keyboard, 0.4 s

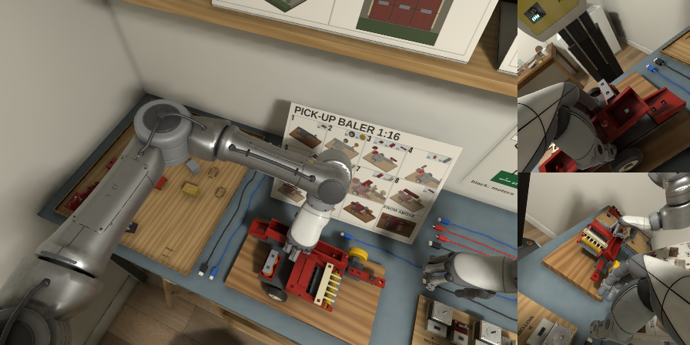R 385 703 155, -1 100 0, -91 -1 41, 40, tips 14 23 134, 25 79 135, 6 79 135, -11 79 131. L 78 754 282, 0 100 8, 44 -7 90, 27, tips 15 -29 134, 26 -73 136, 7 -70 134, -11 -45 64. Base. Camera 852, -2 84 54, 100 2 0

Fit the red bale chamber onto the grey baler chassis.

L> r1 s1 x3 thumb 1 -2 -1 index 0 2 -1 ring 0 1 2
